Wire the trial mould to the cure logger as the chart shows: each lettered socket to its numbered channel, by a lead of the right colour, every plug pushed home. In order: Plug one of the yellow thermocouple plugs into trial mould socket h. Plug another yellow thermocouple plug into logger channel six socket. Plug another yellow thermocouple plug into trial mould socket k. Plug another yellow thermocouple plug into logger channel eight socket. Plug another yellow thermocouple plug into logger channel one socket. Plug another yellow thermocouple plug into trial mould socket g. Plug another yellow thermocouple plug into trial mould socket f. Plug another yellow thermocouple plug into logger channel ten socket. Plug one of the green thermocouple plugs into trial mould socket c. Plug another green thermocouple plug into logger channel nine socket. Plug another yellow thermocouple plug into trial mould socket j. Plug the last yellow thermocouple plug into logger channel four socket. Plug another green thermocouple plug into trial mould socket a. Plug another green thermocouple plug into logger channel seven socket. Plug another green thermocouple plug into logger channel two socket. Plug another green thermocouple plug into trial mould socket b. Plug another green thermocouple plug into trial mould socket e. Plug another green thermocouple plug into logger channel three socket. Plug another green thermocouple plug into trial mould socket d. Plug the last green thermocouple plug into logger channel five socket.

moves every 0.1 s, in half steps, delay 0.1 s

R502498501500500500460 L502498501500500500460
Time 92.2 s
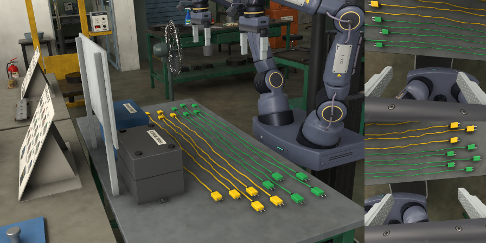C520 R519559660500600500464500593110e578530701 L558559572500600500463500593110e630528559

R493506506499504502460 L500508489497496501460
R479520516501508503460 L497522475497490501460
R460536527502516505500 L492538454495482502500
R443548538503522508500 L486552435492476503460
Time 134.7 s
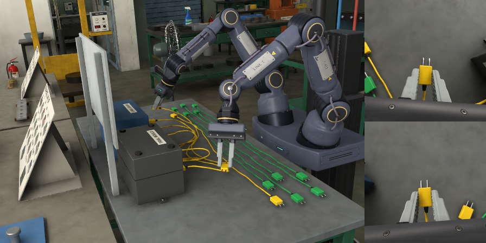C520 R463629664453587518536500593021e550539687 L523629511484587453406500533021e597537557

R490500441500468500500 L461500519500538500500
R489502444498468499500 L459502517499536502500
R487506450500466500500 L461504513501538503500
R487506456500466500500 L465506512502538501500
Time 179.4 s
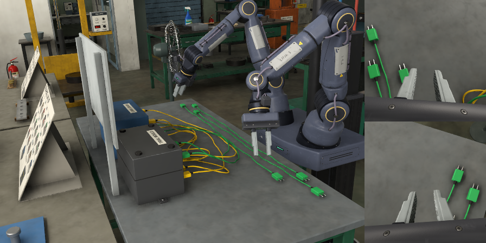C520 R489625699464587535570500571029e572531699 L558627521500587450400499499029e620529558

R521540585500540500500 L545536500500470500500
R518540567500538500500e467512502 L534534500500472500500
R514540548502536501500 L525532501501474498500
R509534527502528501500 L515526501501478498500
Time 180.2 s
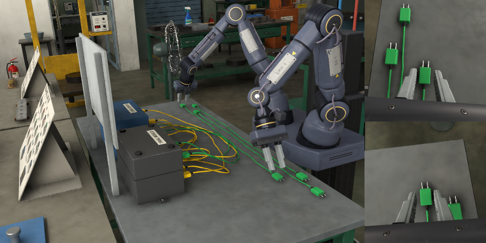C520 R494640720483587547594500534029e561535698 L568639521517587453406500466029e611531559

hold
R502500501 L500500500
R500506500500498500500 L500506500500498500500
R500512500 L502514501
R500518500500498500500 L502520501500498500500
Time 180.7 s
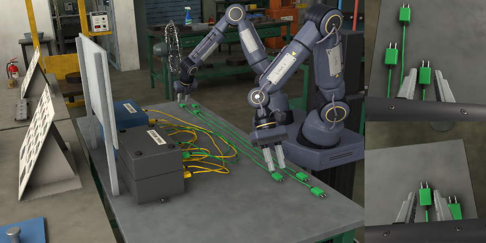C520 R494641720483587547594500535029e560536698 L568640521517587453406500465029e609532559

R502520501 L502524501
R502518501 L503520499
R503514499 L503516499
hold
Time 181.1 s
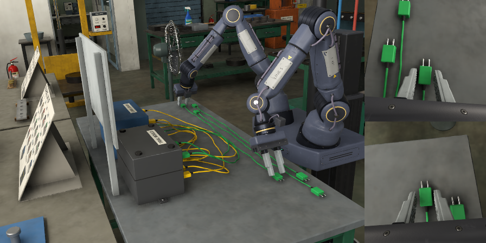C520 R494645720482587547594500535029e558537698 L568644521518587453406500465029e606533559

hold
R504498501
hold
hold
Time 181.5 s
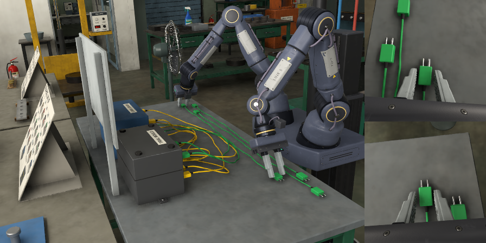C520 R494646720482587547594500535029e557537698 L568646521518587453406500465029e605533559

hold
R500498500500500500471 L502500501500500500471
hold
hold
hold
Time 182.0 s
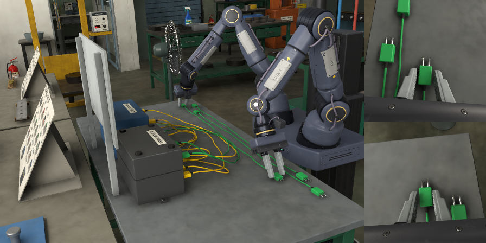C520 R494646720482587547594500535021e557537698 L568646521518587453406500465029e605533559

hold
hold
R501490498500498500500 L500490500500502500500
R497476497500496500500 L496476499500504500500
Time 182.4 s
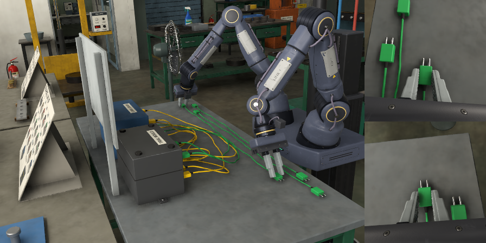C520 R494645720482587547593500536021e557537698 L568645521518587453406500465021e605533559

R490464492499488502500 L491466496500510500500
R482458485499476502500 L483462494500522500500
R473454475500468500500 L471458491500530500500
R467454464500464500500 L463456490499534502500
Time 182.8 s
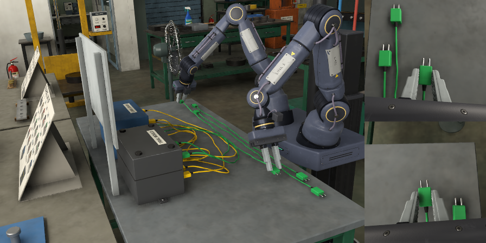C520 R490637717475587543587500550021e563534699 L564637520511587451402500479021e612531559

R463456450500462500500 L454458491499536502500
R462456436500460500500 L447458493500538500500
R464458426500462500500 L444460496500536500500
R465462416499462502500 L439462496500536500500
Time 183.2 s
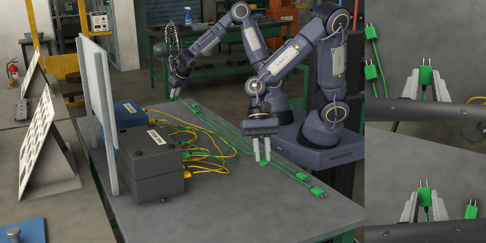C520 R482628704464587534569500572021e566533699 L553629518497587450400500506021e616530558

R467464406499462502500 L439464498500536500500
R470466399500464500500 L437466504499536502500
R477470393500464500500 L433468507499536502500
R481472392500464500500 L433470509500536500500
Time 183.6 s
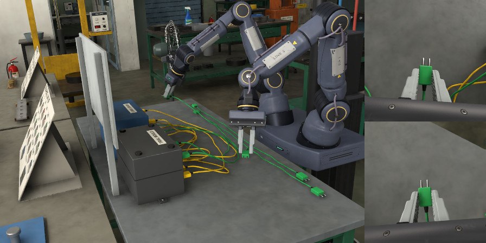C520 R475621683456587524547500588021e564533697 L539621519484587452405500532021e615531557

R484476391499466502500 L436474510500536500500
R488478386499466502500 L437476513501536503500
R491482389500466500500 L439480513501536503500
R493484388500464500500 L441482514500536500500
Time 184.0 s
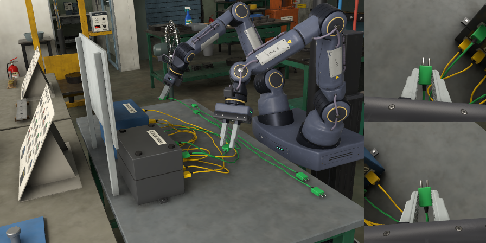C520 R472617662451586513527500596021e562534694 L527617521474587458415500553021e612531556

R495486389500464500500 L444486517500536500500
R497488385500464500500 L448488519499536502500
R498492388498462499500e464516476 L451490518499538502500
R499496397497462501500e465518480 L453494516500536500500
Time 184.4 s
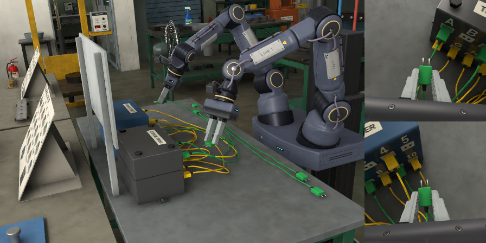C520 R471615638450587501500499600021e556535688 L515615524463587466432500573021e609533554

R498498409499462502500 L458496514500536500500
R498498416499462502500 L463500514499536502500
R496504421500466500500 L462504511501532503500
R492510426500474500500 L458510510502526501500
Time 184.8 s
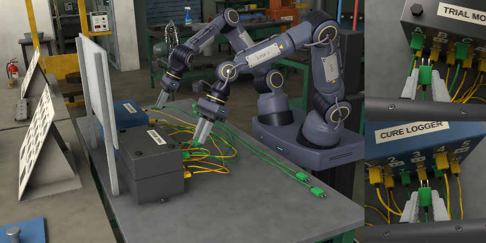C520 R470615617452587485470500596021e547540682 L504615527455586478456500590021e604537550

R486516437498484499500 L458516503500518500500
R478522457 L463522497
R480518480 L474518496
R490508492 L488508498
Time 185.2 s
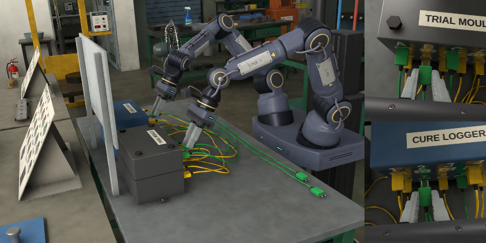C520 R465619607454587482464500593021e541545676 L496619527454587482463500593021e597541547

hold
hold
hold
hold
R497500501502498501500 L497498501500502500500
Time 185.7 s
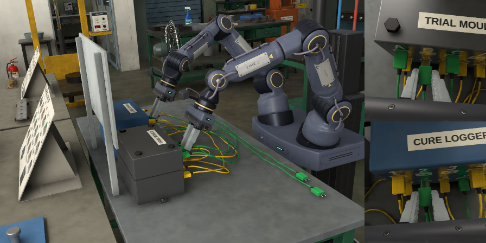C520 R465619607454587481464500593021e540545675 L496619527453587482463500593021e597541547

R494498500 L493498502
R490498498 L492498499
R489498496 L490498498
R487500495 L489498496
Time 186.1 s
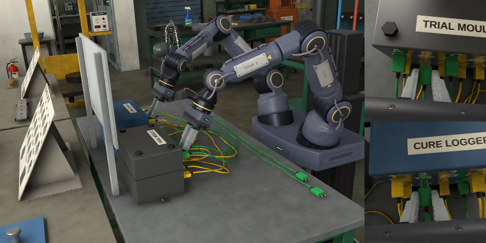C520 R463619606454587482463500593021e539546674 L494619527453587482464500593021e595542547

R487498495 L489498496
L493498497
hold
hold
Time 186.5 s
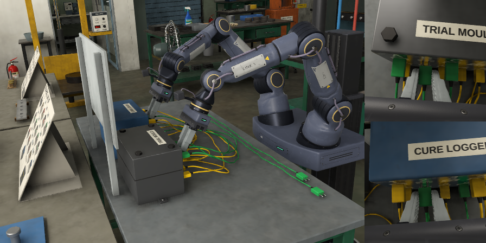C520 R462619605454587482463500593021e538547673 L493619526454587482464500593021e593543547

hold
R489500496 L491498496
R481500493 L483498494
R479500492 L479498494
R477500493 L477498493
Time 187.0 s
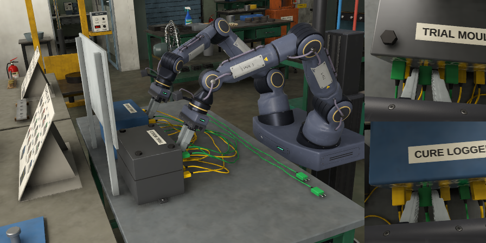C520 R460619605455587482463499593021e537548672 L492619526455587482464500593021e592544546

R479500494 L477498493
L486498497
R494500500 L494498500
R501500503 L501498503
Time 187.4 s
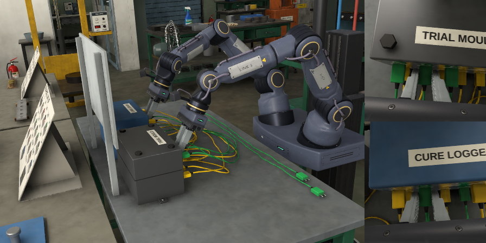C520 R459619604455587483463500593021e536550671 L490619525455587482464500593021e590546546

R503500503 L503498503
hold
hold
R501500503500500500510 L501498503500502500510
R501500503500500500508 L501498503500502500508
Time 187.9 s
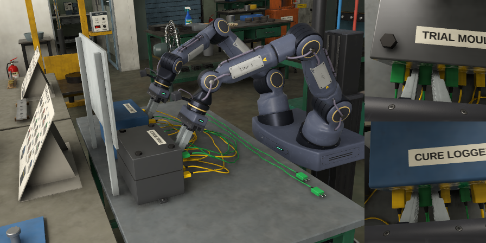C520 R459619604454587482463500593021e537548672 L490619525454587482464500593021e592544546

hold
hold
hold
hold
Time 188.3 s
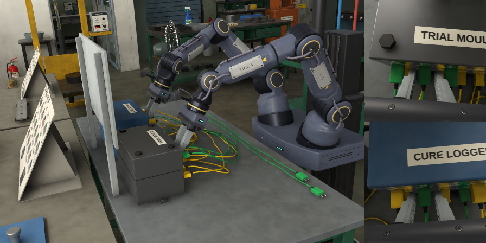C520 R459620605454587482463500593029e537548672 L490619525453587482464500593029e592544546

R504494501 L506498500500498500500
R517484506 L518492505500496500500
R530474516500502500500 L529486509500492500500
R542470529500508500500 L539482510500482500500
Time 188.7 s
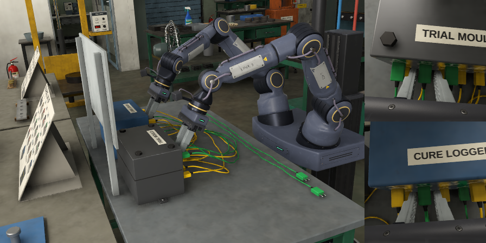C520 R461618606454587482463500593029e540546674 L492618526454587481463500593029e595542548

R545474540500516500500 L544486508500472500500
R542482546500526500500 L550488504500464500500
R537490548500534500500 L556490500500462500500
R538494553500540500500 L564492494498460499500
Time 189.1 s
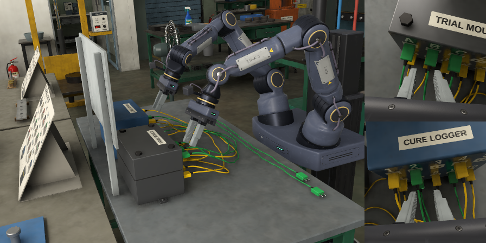C520 R470613614451587488477500597029e548539678 L502616527459587472444500583029e600537554

R537498561500540500500 L573494489498460499500
R540502569500538500500e529484520 L578496485500460500500
R542506576500540500500 L587500480500460500500
R546508582500540500500 L595506474501462498500
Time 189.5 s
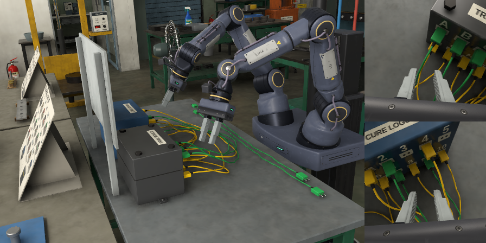C520 R477613625450586501502500600029e554536681 L515615525467587462425500566029e606533557

R547512584501538498500 L599510469501462498500
R547516591501538498500 L603512464500462500500
R549520596502540501500 L609516462500462500500
R550524598502538501500 L609518460500464500500
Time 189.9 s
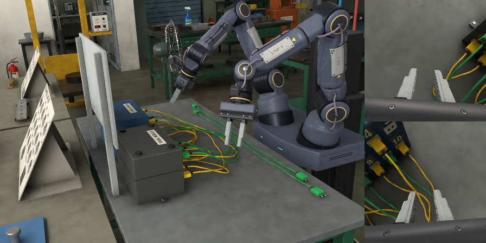C520 R487616646453587517534500594029e564532689 L539617517480587454408500539029e620530557

R550528598500538500500 L607522460500464500500
R549532602500540500500 L606524457501464498500
R548534599500540500500 L604528456499464497500
R547536595501538498500 L604532456498464499500
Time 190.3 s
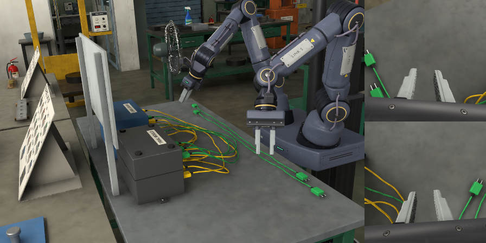C520 R498623667459586530559500581029e571530695 L561622508493587451401500513029e629529556

R544536587501538498500 L602534457500464500500
R538540581500538500500 L595538459500462500500
R535542571500540500500 L587540462500462500500
R529540554500538500500 L568540472500464500500
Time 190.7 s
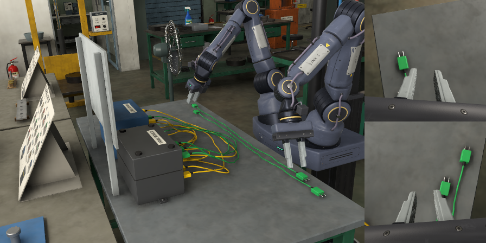C520 R506631685469587539579501561029e573531697 L582631499507587451401500486029e631530555

R523536541500536500500 L555540480501464498500
R514530525500528500500 L532534489500470500500
R508520512500520500500 L515522495500480500500
R504510506 L507510498500490500500
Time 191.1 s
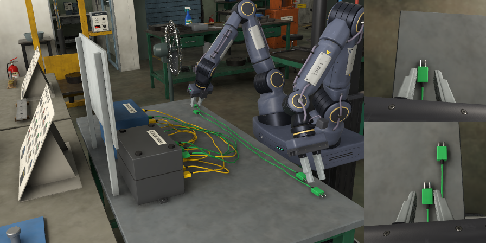C520 R510638692479587545591500542029e569531695 L591638495517587454406500465029e625530554

L504502501
R502500501500500500500
hold
L500500500
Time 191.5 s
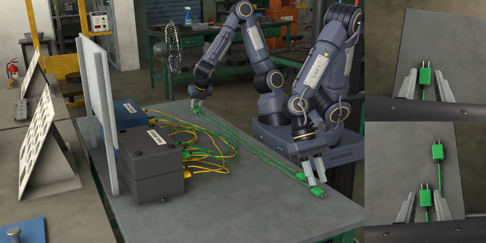C520 R511640693481587546592500538029e567532694 L592639495520587454408500461029e623531553

R501506498 L499506502
R501512496 L501514503498502499500
R501520498 L501520503
R502522501 L501522503
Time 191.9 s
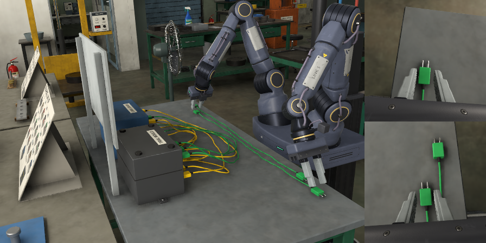C520 R510642692481587546592500538029e565532693 L592642495520586454408500462029e620531553

R504520501 L502520501
R502514501 L502516501
R502508501
hold
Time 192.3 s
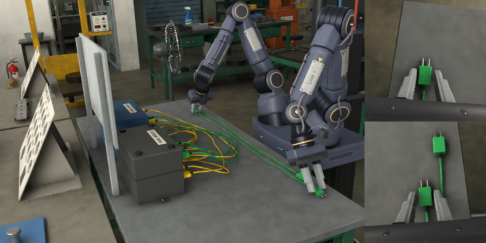C520 R510645692481587546592500538029e562533692 L592645495519586453408500462029e617532552

hold
hold
R502498501500500500471 L502500501500500500471
hold
hold
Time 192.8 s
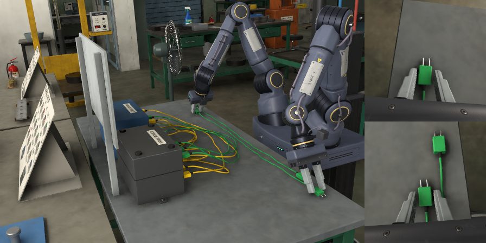C520 R511646692481587546592500538029e562533692 L592646495520586454408500462029e616532552

hold
hold
hold
R500492500 L498490499500502500500
R496478499500498500500 L494476498500504500500
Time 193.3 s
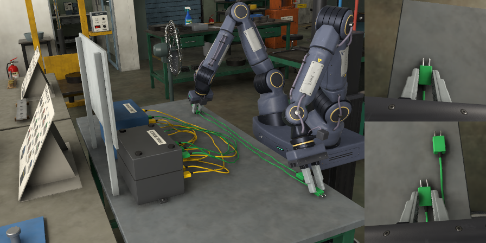C520 R511646692481587546592500538021e562533692 L592646495520586454408500462021e617532552

R489464494500492500500 L485464499500512500500
R483454489500482500500 L475460497500522500500
R472448483500474500500 L462460498500530500500
R461444474500470500500 L448458502500534500500
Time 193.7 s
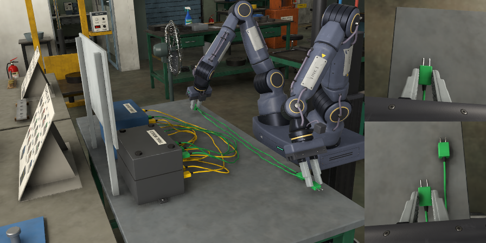C520 R507638690477587544589500546021e568531695 L587638495514586452404500473021e624530554

R453442465500468500500 L435458507500538500500
R451444456500468500500 L429458514500538500500
R451448449500468500500 L422462524499536502500
R451452443500468500500 L416464535499536502500
